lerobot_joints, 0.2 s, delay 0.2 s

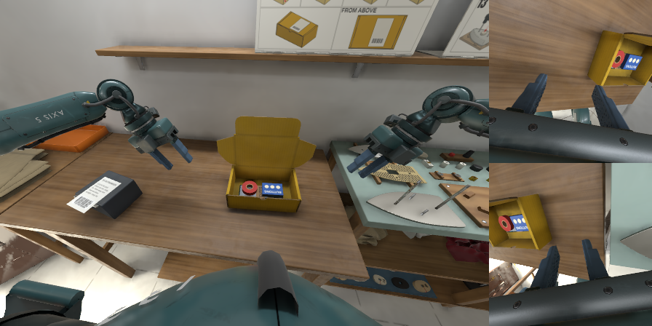R joints 107 60 -108 93 -59 75 -157, 477 -259 150, -3 42 -91, 7 -90 -42, 34. L joints 91 68 -86 105 -70 78 -140, 442 255 151, 3 -42 -91, 7 -90 43, 66. Torso joints 287. Base. Head 8 42. Camera 112 11 471, 74 10 -67, 14 -99 0
{"right_j1.pos": 106.6, "right_j2.pos": 59.7, "right_j3.pos": -107.7, "right_j4.pos": 92.8, "right_j5.pos": -59.2, "right_j6.pos": 75.2, "right_j7.pos": -156.6, "right_grip.pos": 31, "left_j1.pos": 90.7, "left_j2.pos": 67.9, "left_j3.pos": -85.8, "left_j4.pos": 105.0, "left_j5.pos": -69.5, "left_j6.pos": 78.0, "left_j7.pos": -139.7, "left_grip.pos": 60, "t1.pos": 286.5, "forward.pos": 0.0, "left.pos": 0.0, "turn_left.pos": 0.0, "pan.pos": 7.9, "tilt.pos": 42.1}

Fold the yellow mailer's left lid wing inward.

{"right_j1.pos": 113.4, "right_j2.pos": 58.1, "right_j3.pos": -104.5, "right_j4.pos": 90.7, "right_j5.pos": -56.4, "right_j6.pos": 83.2, "right_j7.pos": -151.6, "right_grip.pos": 31, "left_j1.pos": 91.2, "left_j2.pos": 64.3, "left_j3.pos": -87.0, "left_j4.pos": 97.1, "left_j5.pos": -62.0, "left_j6.pos": 78.9, "left_j7.pos": -128.8, "left_grip.pos": 38, "t1.pos": 288.2, "forward.pos": 0.0, "left.pos": 0.0, "turn_left.pos": 0.0, "pan.pos": 7.9, "tilt.pos": 42.1}
